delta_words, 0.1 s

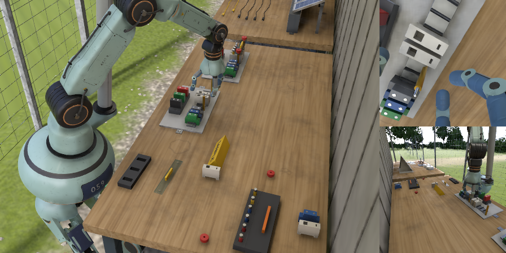R 85 850 1353, 0 100 2, 95 1 -30, 59, tips 0 -77 146, 15 9 146, -15 9 146. Base. Camera 935, 0 60 80, 100 0 0

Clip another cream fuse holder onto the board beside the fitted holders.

R right 4 up 5 near 59 tipnear 1 close 1t500499500i500500500m500500500 B500500500
